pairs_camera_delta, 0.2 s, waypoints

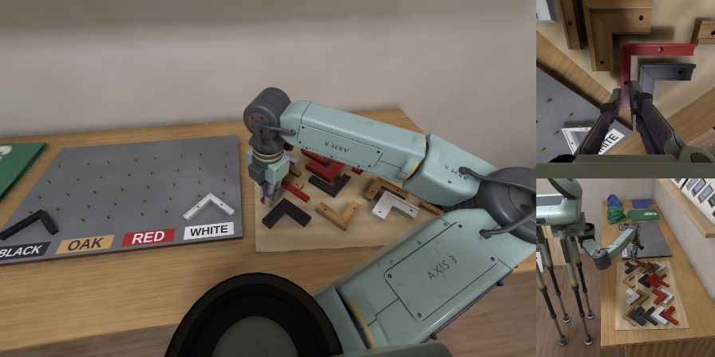R -1 41 566, 0 64 77, 74 52 -43, 13. Base. Head -8 50. Camera 524, 0 -64 -77

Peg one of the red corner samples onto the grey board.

position x=-19 y=-11 z=-16 rotation rx=-0.2 ry=+0.0 rz=-0.1 grip=-6 | base forward=+0 left=+0 turn_left=+0.0 | head pan=+0.1 tilt=+0.0
